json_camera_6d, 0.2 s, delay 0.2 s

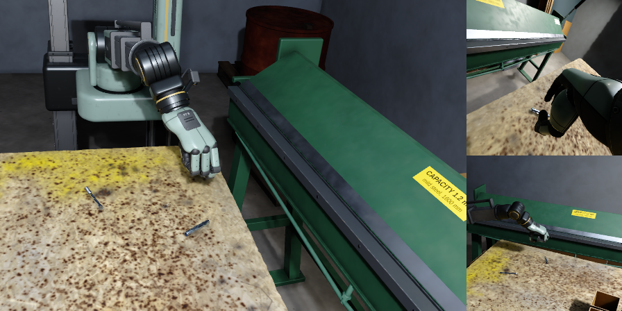R -68 39 1031, -3 87 49, 65 39 -65, 11, tips 17 28 106, 18 64 107, 6 44 74, -10 41 66. Camera 1544, 10 -86 -49
{"arm": {"position": [-0.068, 0.039, 1.031], "rotation": [0.759, -0.302, 0.576, 0.650, 0.392, -0.651], "gripper": 0.011, "thumb": [0.017, 0.028, 0.106], "index": [0.018, 0.064, 0.107], "middle": [0.006, 0.044, 0.074], "ring": [-0.010, 0.041, 0.066]}}

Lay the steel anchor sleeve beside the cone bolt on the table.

{"arm": {"position": [-0.070, 0.119, 1.011], "rotation": [0.689, -0.356, 0.631, 0.724, 0.351, -0.593], "gripper": 0.010, "thumb": [0.017, 0.029, 0.107], "index": [0.018, 0.065, 0.108], "middle": [0.006, 0.044, 0.074], "ring": [-0.010, 0.040, 0.066]}}
